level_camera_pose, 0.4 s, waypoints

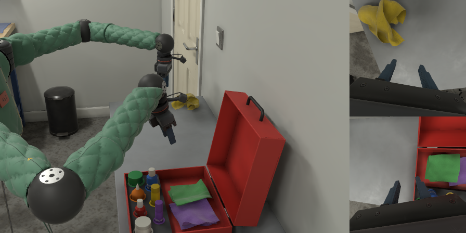R -14 662 1175, 25 95 20, 44 7 -89, 40. L -42 702 1724, 0 100 0, -20 0 -98, 59. Base. Camera 831, 0 45 90, 100 -1 0
R496665544525595520544507411040 L490676681500600500480500402059 B500500500

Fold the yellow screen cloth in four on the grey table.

R489667561539587530556503417040 L494679687500600500492500400055
